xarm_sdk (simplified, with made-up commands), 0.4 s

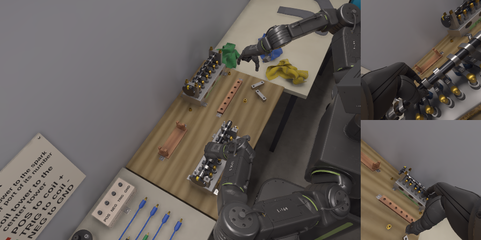R 464 -259 271, -1 0 -100, 100 -8 -1, 49, tips 13 -3 105, 12 81 105, 6 36 62, -8 34 55, -18 32 50. L 456 135 145, 10 -1 -99, -99 6 -10, 4, tips 13 -29 104, 13 -53 105, 6 -38 53, -8 -35 47, -18 -34 43. Base. Camera 275 560 1108, 33 -45 -83, -88 -46 -10
right.set_servo_cartesian([464.3, -258.6, 270.8, -179.6, -0.2, 85.1])
right.set_gripper_position(515)
right.move_thumb(12.9, -2.6, 104.5)
right.move_index(12.4, 81.3, 105.2)
right.move_middle(5.6, 36.3, 62.2)
right.move_ring(-8.0, 33.8, 55.2)
right.move_little(-18.1, 32.5, 49.7)
left.set_servo_cartesian([456.5, 134.8, 145.0, -174.1, 0.0, -93.7])
left.set_gripper_position(42)
left.move_thumb(13.2, -29.0, 103.6)
left.move_index(12.8, -53.1, 105.1)
left.move_middle(5.6, -38.1, 52.7)
left.move_ring(-8.1, -35.3, 47.3)
left.move_little(-18.1, -34.4, 42.9)
base.move(0.0, 0.0, 0.0)

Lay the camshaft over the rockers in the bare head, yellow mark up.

right.set_servo_cartesian([464.4, -258.9, 270.7, -179.6, -0.3, 85.1])
right.set_gripper_position(522)
right.move_thumb(12.9, -3.5, 104.5)
right.move_index(12.4, 81.5, 105.2)
right.move_middle(5.6, 36.3, 62.3)
right.move_ring(-8.0, 33.8, 55.3)
right.move_little(-17.9, 32.5, 49.7)
left.set_servo_cartesian([455.3, 134.3, 143.4, -174.3, -0.4, -94.8])
left.set_gripper_position(0)
left.move_thumb(19.0, -67.0, 79.6)
left.move_index(23.0, -12.1, 76.2)
left.move_middle(5.6, -37.6, 53.2)
left.move_ring(-8.2, -35.1, 47.6)
left.move_little(-17.5, -33.9, 42.9)
